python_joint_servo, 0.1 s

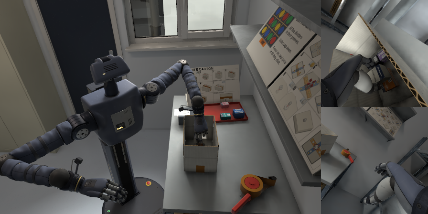R joints -11 88 18 123 113 -33 -22, 479 -262 286, 35 35 -87, 62 61 50, 88, tips 15 -5 124, 21 99 125, 4 99 125, -13 99 122, -28 99 105. L joints 66 107 -84 135 84 -41 -18, 339 368 112, 3 16 -99, -72 68 9, 39, tips 15 -18 124, 24 -73 126, 6 -73 125, -10 -43 56, -22 -42 51. Torso joints 734. Base. Camera 1069 -415 1095, -67 47 -57, 62 78 -8
right.servo_j([-0.189, 1.530, 0.316, 2.153, 1.964, -0.568, -0.381])
right.gripper.move(0.088)
right.move_thumb(0.015, -0.005, 0.124)
right.move_index(0.021, 0.099, 0.125)
right.move_middle(0.004, 0.099, 0.125)
right.move_ring(-0.013, 0.099, 0.122)
right.move_little(-0.028, 0.099, 0.105)
left.servo_j([1.148, 1.870, -1.458, 2.360, 1.473, -0.708, -0.309])
left.gripper.move(0.039)
left.move_thumb(0.015, -0.018, 0.124)
left.move_index(0.024, -0.073, 0.126)
left.move_middle(0.006, -0.073, 0.125)
left.move_ring(-0.010, -0.043, 0.056)
left.move_little(-0.022, -0.042, 0.051)
torso.move(0.734)
base.move(0.000, 0.000, 0.000)

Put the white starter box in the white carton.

right.servo_j([-0.190, 1.529, 0.316, 2.153, 1.965, -0.568, -0.383])
right.gripper.move(0.089)
right.move_thumb(0.016, -0.004, 0.124)
right.move_ring(-0.012, 0.098, 0.122)
left.servo_j([1.109, 1.850, -1.514, 2.346, 1.379, -0.629, -0.274])
left.gripper.move(0.025)
left.move_thumb(0.017, -0.038, 0.120)
left.move_index(0.023, -0.061, 0.123)
left.move_middle(0.006, -0.064, 0.123)
left.move_ring(-0.011, -0.042, 0.056)
left.move_little(-0.021, -0.041, 0.052)
